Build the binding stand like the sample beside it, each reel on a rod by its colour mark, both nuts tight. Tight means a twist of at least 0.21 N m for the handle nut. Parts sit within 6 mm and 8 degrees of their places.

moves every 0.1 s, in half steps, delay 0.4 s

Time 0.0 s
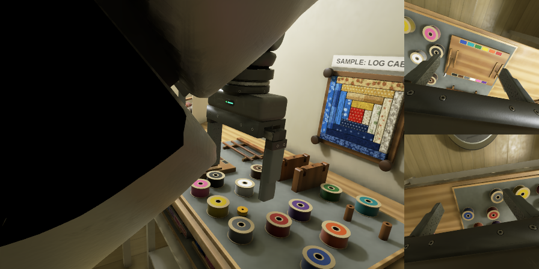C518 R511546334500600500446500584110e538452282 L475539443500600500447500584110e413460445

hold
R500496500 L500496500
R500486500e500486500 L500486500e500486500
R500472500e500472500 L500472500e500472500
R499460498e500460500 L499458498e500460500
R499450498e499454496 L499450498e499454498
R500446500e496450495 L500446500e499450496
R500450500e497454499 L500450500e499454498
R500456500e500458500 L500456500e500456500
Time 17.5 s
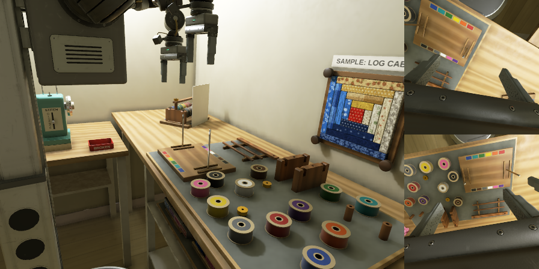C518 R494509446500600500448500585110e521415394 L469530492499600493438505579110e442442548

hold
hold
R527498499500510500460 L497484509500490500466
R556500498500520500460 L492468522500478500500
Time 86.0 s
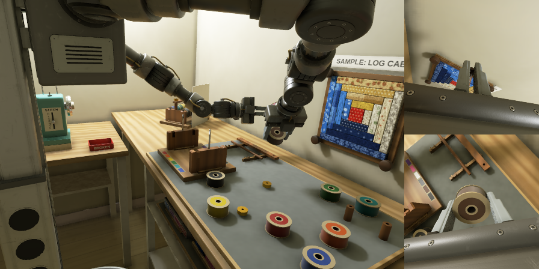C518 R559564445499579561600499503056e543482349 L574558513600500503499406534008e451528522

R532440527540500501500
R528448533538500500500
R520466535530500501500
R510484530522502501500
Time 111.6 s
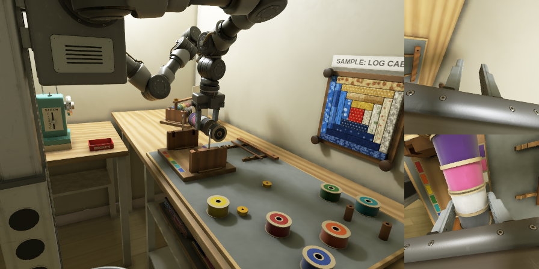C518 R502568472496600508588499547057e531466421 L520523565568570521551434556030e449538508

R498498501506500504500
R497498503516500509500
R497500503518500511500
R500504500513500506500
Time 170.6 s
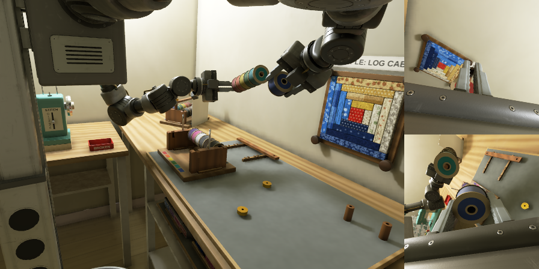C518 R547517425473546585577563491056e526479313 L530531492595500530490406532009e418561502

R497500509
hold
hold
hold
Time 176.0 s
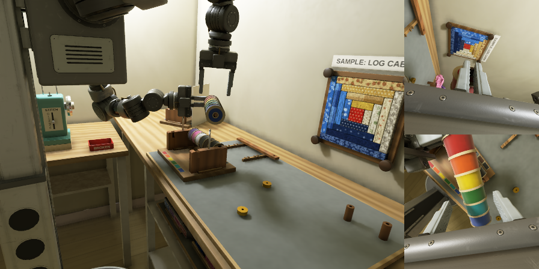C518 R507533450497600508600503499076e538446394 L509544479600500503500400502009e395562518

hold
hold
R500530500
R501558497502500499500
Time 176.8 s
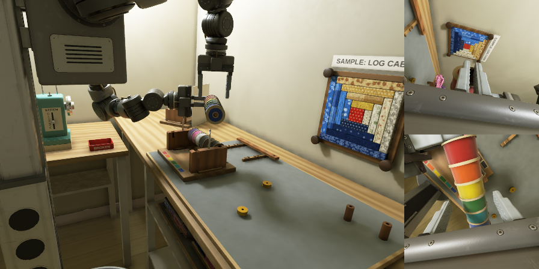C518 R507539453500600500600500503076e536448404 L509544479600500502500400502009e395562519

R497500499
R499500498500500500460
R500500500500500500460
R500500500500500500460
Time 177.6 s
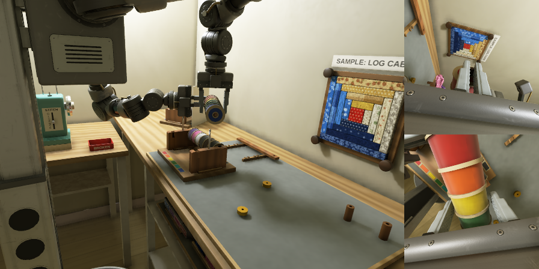C518 R507548452500600500600500503059e537454406 L509544479600500502500400502009e395562519

hold
hold
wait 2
L500498500500500500521
hold
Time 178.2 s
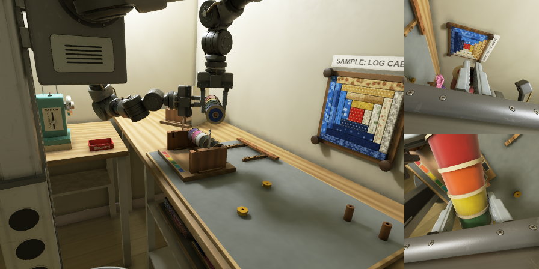C518 R507549452500600501600500503057e537454406 L509544479600500502500400502009e395562519

hold
hold
hold
hold
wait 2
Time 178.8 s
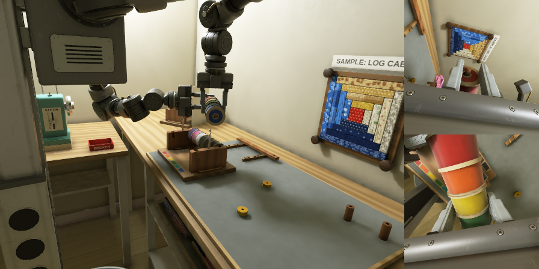C518 R507549452500600500600500503057e537454406 L509544479600500502500400502030e395562519

hold
L466500501501500502500
R496494501500498500500 L436496509501500508500
R479480507500490500500 L434484543499500522500e457482548
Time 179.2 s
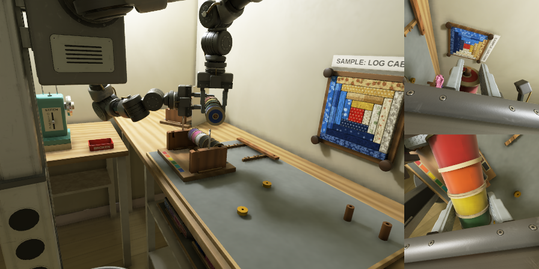C518 R507549452500600500600500503057e537454406 L509544479600500502500400502030e395562519

R456468515500482500500 L457468580498500530500e491454592
R439482525500476500500 L484466596499500534500
R428500531500474500500 L500470595499502534500
R431518527498476501500 L507474584499502530500e535354659
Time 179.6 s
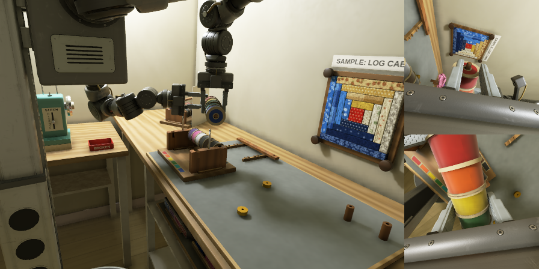C518 R507548453500600500600500504057e537454406 L501544481600504502504400502030e390562519

R448528520500480500500 L507480571500500525500e530334646
R460536513501482502500 L507486559501500523500e532324620
R465538510501484502500 L506490555501500521500
R472546510500482500500 L508496563499500523500e534324571
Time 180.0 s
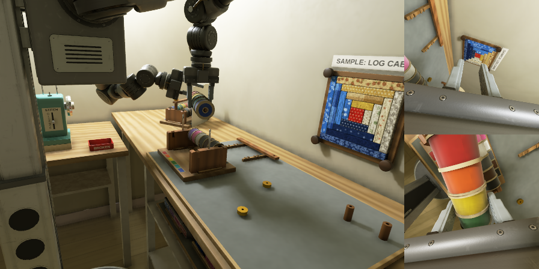C518 R494546457500600500598499520057e532451415 L498537499596527501527404503030e391548542

R477560508500480500500 L512502578499500528500e530338551
R484568508500478500500 L512506593499500534500e523366530
R491564503500482500500 L513528595498500539500e514410516
R496548501500488500500 L512550587498500539500e514448504
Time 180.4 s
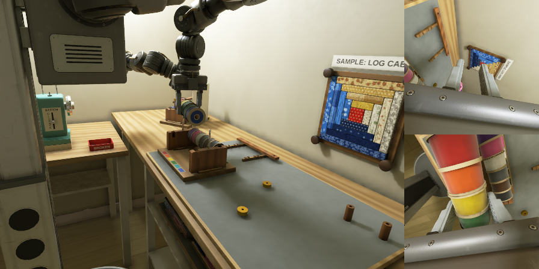C518 R485555461500600500594500534057e527459426 L500534513591542502542409502030e399507570

R497526499 L507562557498500532500
R499510498 L503556528499500523500
L498538507501500515500
hold
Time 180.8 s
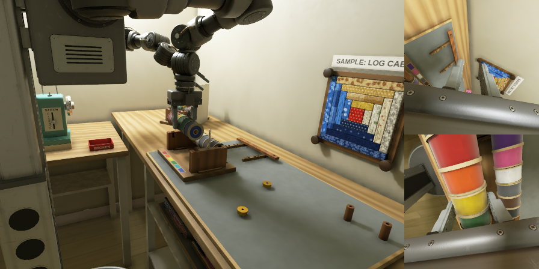C518 R483567462500600500589500545057e525467430 L502537529580560502559420503030e401489574

hold
hold
hold
R500500500
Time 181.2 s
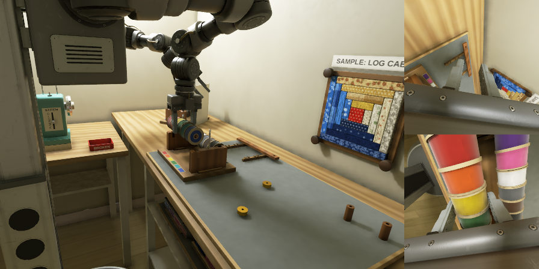C518 R483569462500600500589500546057e525470430 L503547535571571501571429504030e405487574

R500504500500502500500
R500508500
R500510500
R500510500
R500510500
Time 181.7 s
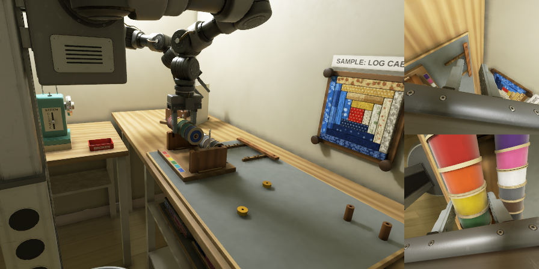C518 R483569462500600500589500546057e525471430 L502547535571571502571429504030e405487574

R500510500
R500510500
R499510498
R499510498
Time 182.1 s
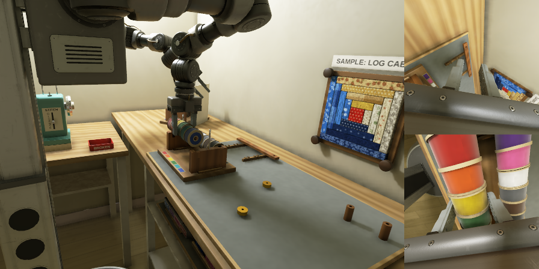C518 R483571462500600500589500545057e525472430 L503546535571571502571429503030e405487574

R499510498
R500510500e497502503
R498510501
R498508501
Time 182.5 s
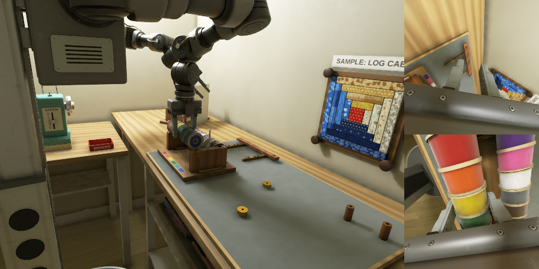C518 R483573462500600500589500545057e525474431 L503547535571571502571429503030e405487574

R500510500
R500510500
R500510500
R499510498
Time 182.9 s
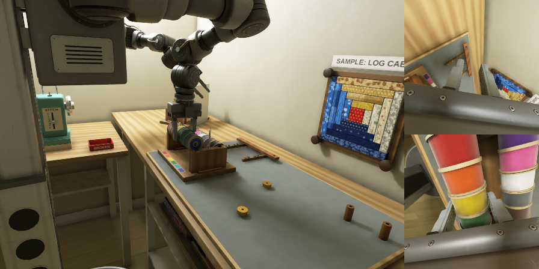C518 R483576462500600500589500545057e525475431 L503547535571571502571429504030e405488574

R499510498
R500510500
R500510500
R500510500
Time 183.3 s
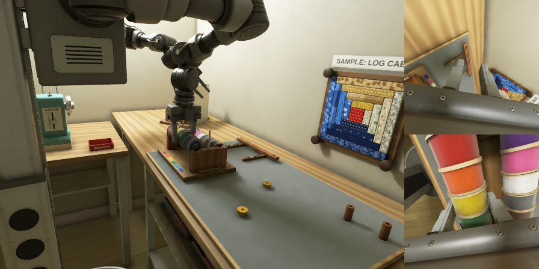C518 R483578462500600500589500545057e525478431 L503547535571571502571429503030e405488574

R500510500
R500510500
R499510498
R499510498
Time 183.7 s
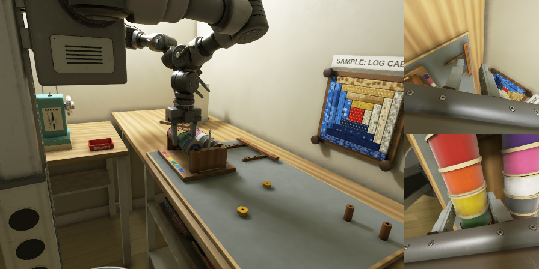C518 R483581462500600499589500545057e525479431 L503546535571571502571429503030e405488574

R500510500
R500510500
R500508500
hold
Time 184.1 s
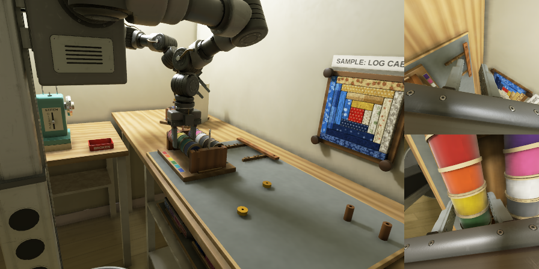C518 R483583461500600500589500545057e524482431 L503547535571571502571429503030e405488574

hold
hold
hold
R500500500502500499511
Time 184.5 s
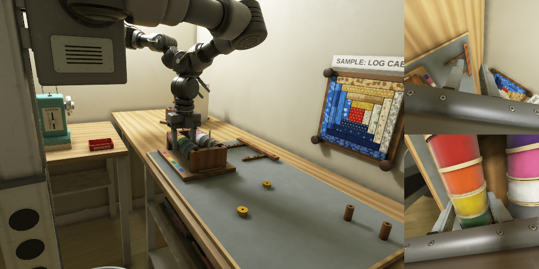C518 R483585462500600500589500545057e524483431 L503547535571571502571429503030e405488574

hold
hold
hold
hold
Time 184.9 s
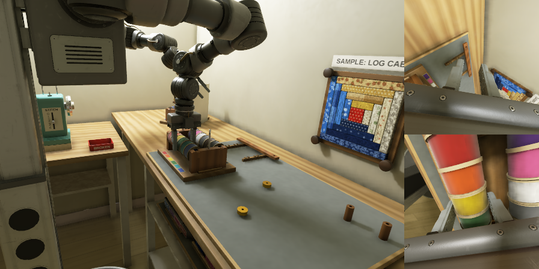C518 R483585462500600500589500545057e524483431 L503547535571571502571429503030e405488574

hold
hold
hold
hold
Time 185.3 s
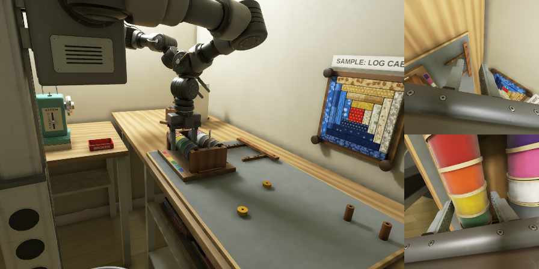C518 R483585462500600500589500545068e524483431 L502546535571571502571429503030e405488574

hold
hold
hold
hold
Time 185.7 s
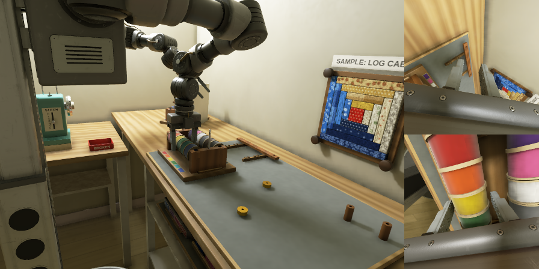C518 R483585462500600500589500545068e524483431 L502547535571571502571429503030e405488574

hold
hold
hold
hold
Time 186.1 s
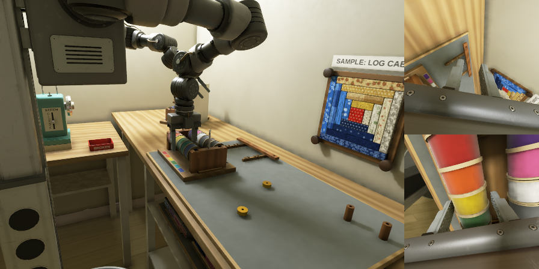C518 R483585462500600500589500545068e524483431 L502547535571571502571429503030e405488574

hold
hold
hold
hold
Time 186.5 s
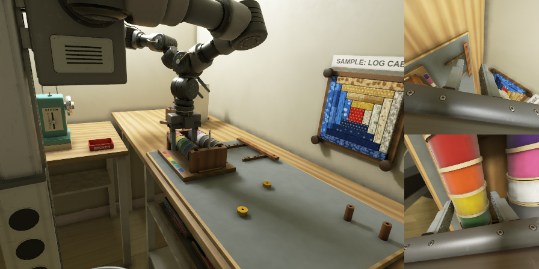C518 R483585462500600500589500545068e524483431 L502546535571571502571429503030e405488574

hold
hold
hold
R499466498500502500500
R501430497500504500468
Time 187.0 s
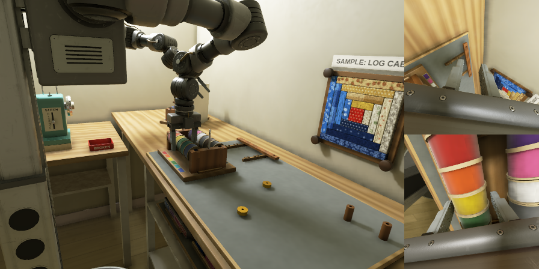C518 R483585462500600500589500545068e524483431 L502546535571571502571429503030e405488574

R512402492500512500500
R527396480498522501500
R551406464498526501500
R571424449500528500500e545428415
R587446439500528500500
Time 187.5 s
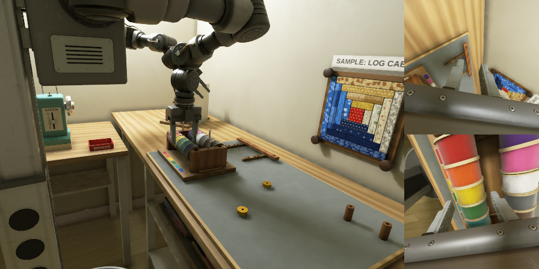C518 R483576461500600501590500543063e525478431 L503547535571571502571429504030e405488574

R594464435500528500500
R597480431498528501500
R599490431498526501500
R601500430498526501500
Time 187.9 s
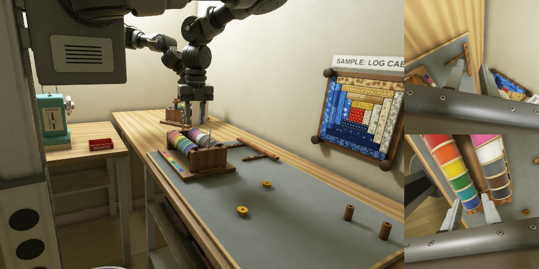C518 R494558454500600501597500526036e532462419 L502546535571571501571429504030e405487574

R599506431500528500500e519500394
R599512431499528498500
R597514431499526498500
R597518431500526500500
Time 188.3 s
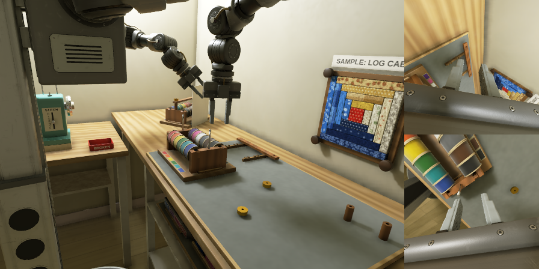C518 R517555438500600500600500505036e542458390 L502547535571571502571429503030e405487574

R597522431500528500500
R597528431499528498500
R598530433499528498500e498516444
R596532434500528500500
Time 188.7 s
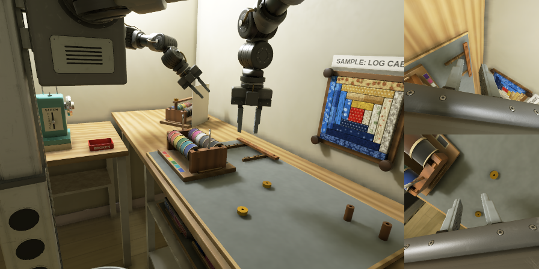C518 R535557426500600500599500488036e544459375 L502546535571571502571429504030e405488574

R594534435500526500500
R594538435499526498500
R594542435499528498500
R593544437499528498500
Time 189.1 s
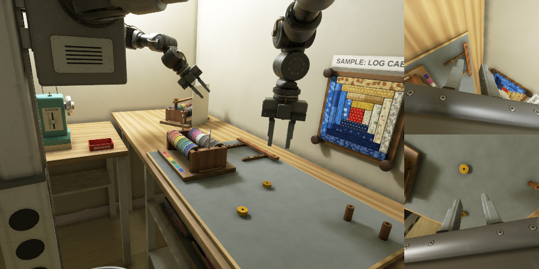C518 R555563412500600500595500469036e545463361 L503546535571571502571429503030e405488574

R589548438499526498500
R586554442499526498500 L500500500
R578558449499526498500
R556554464501520497500
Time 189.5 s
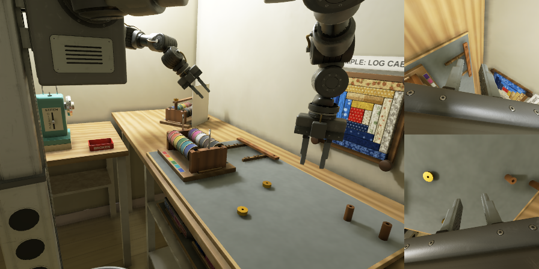C518 R574571399499600500587501451036e544469355 L502546535571571502571429503030e405488574

R533546480501514497500
R515526493
hold
hold
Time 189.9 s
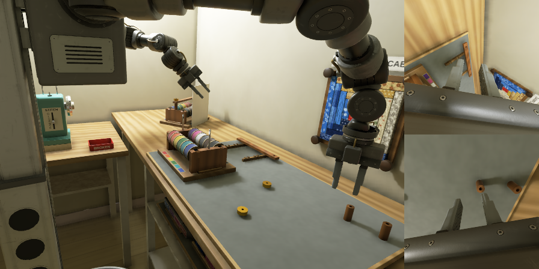C518 R591582387499600500577500436036e545479359 L503546535571571502571429503030e405488574

R498500501
hold
R500512500
R498532501
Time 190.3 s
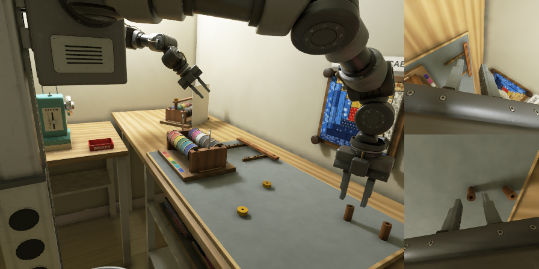C518 R594586386500600500574500433036e545484362 L503546535571571502571429503030e405488574

R498544501
R500540500
R500528500
R498514501
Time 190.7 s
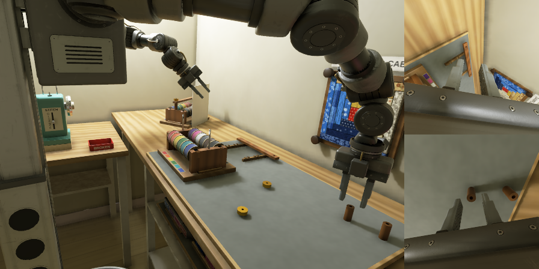C518 R594588386500600500574500433036e545485362 L503546535571571502571429503030e405488574

R500502500500500500500
hold
R500500500500500500464
hold
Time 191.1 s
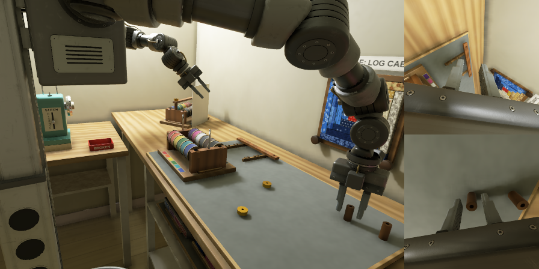C518 R594595386500600500574500433036e544491365 L503547535571571502571429503030e405488574

R500502500
hold
hold
hold
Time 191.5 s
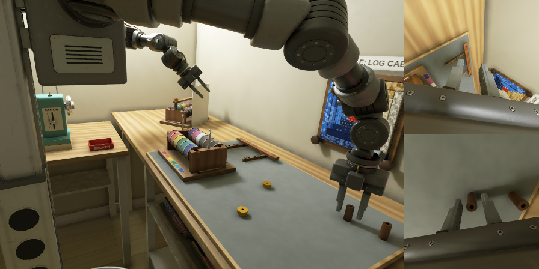C518 R594595386500600500574500433036e544491366 L503547535571571502571429503030e405488574

hold
hold
hold
R498494501
R491470505500502500500
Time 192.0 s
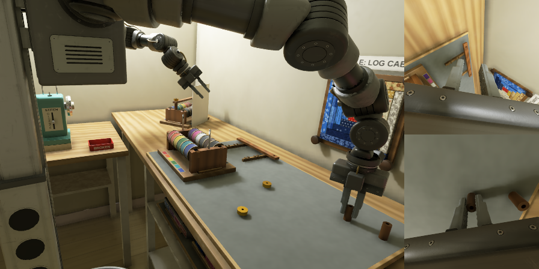C518 R594596386500600500574500433016e544491366 L503547535571571502571429503030e405488574

R481442513500504500500
R456424527500508500500
R434424543501510502500
R419430553501510502500
R415438554499510503500
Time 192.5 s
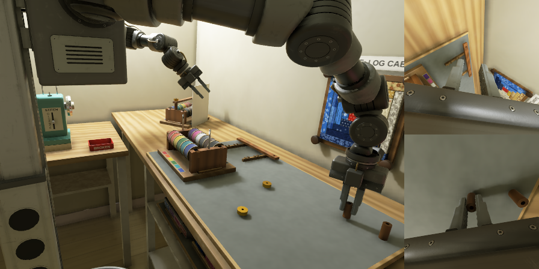C518 R593592386501600500573500432016e545490364 L503547535571571502571429503030e405488574

R412442557499510503500
R412446557501510502500
R408448560500510500500
R407450561500510500500
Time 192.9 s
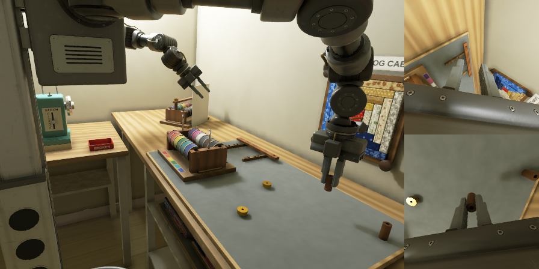C518 R577576396501600500568500427016e544476354 L502546535571571502571429503030e405488574

R407452561501510502500e503468535
R407456561499510503500e505460547
R407458561499510503500e505460553
R405460564501510502500e501452567
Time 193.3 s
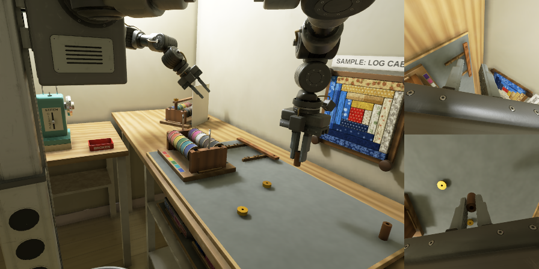C518 R561566406501600500563499423016e544472353 L503547535571571502571429503030e405488574

R405462562501510502500e498454575
R404462560498510501500e496462582
R403468562498510501500e494476589
R403472562501510502500e488476590
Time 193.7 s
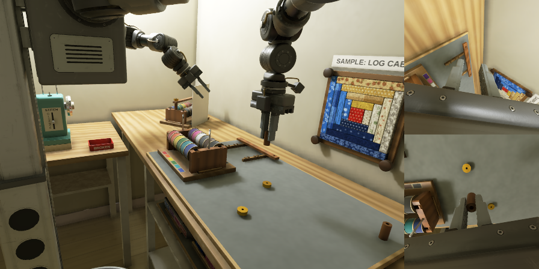C518 R540556420501600500557500418016e545463365 L503547535571571502571429503030e405487574

R405480562501510502500
R412490557501510502500
R432506544
R456520527500504500500
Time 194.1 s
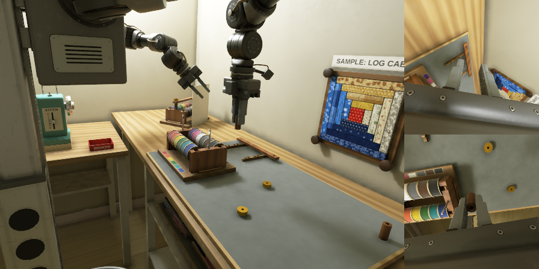C518 R520549433501600500551500414016e543456383 L503547535571571502571429503030e405487574

R481518513
hold
hold
hold
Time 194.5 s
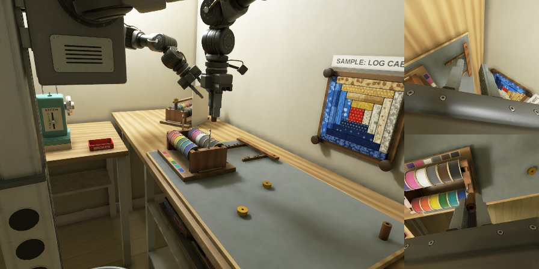C518 R505550442500600500547500412016e540456398 L502547535571571502571429504030e405488574

hold
R498502501
R500506500
R500512500
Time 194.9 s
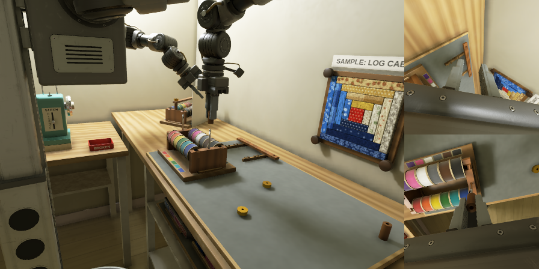C518 R505551442500600500547500411016e540457400 L503546535571571502571429503030e405487574

R500512500
R500512500
R500512500
R500512500
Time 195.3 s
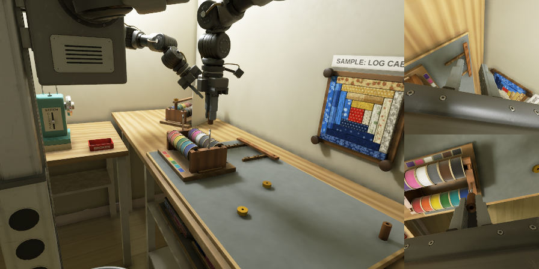C518 R505552442500600500547500412016e540458400 L503547535571571502571429503030e405488574

R500512500
R500512500
R500512500
R500512500
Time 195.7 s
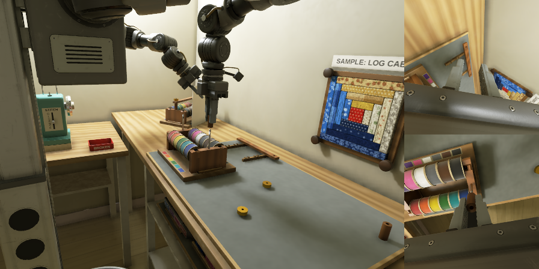C518 R505554443500600500547500412016e540460400 L503547535571571502571429503030e405488574

R500512500
R499512498
R499512498
R500512500
